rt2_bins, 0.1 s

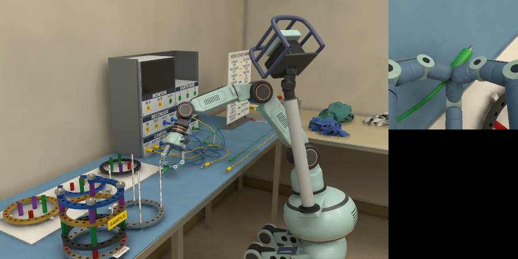R 411 507 43, 0 58 -81, 87 41 29, 2, tips 0 -10 132, 6 4 129, -9 6 132. Base. Camera -363 1648 606, 47 -84 -28, -87 -49 0

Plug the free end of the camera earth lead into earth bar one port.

0 130 123 130 127 128 124 255 128 130 128 127 127 128 129 127 127 128 128 128
